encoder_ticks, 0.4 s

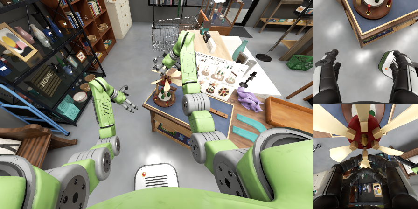R joints 0 34 49 40 158 130 -1, 695 -93 278, 28 42 -86, -81 58 2, 7, tips 19 -12 146, 18 11 146, -18 6 145, -18 -5 145. L joints 7 27 -6 107 142 156 151, 561 143 128, 19 -42 -89, -88 -47 3, 126, tips 18 74 147, 18 -74 147, -18 -74 147, -18 74 147. Torso joints 760. Base. Camera 107 -7 736, 57 -6 -82, -10 -100 0
2048,2434,2609,2499,3850,3527,2039,7,19,-12,146,18,11,146,-18,6,145,-18,-5,145,2123,2353,1981,3269,3663,3823,3764,126,18,74,147,18,-74,147,-18,-74,147,-18,74,147,760,0,0,2048

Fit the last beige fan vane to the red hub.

2052,2422,2602,2509,3865,3513,2044,0,19,-1,141,18,-5,139,-18,-8,139,-18,8,139,2123,2353,1981,3269,3663,3823,3764,126,18,74,147,18,-74,147,-18,-74,147,-18,74,147,760,0,0,2048
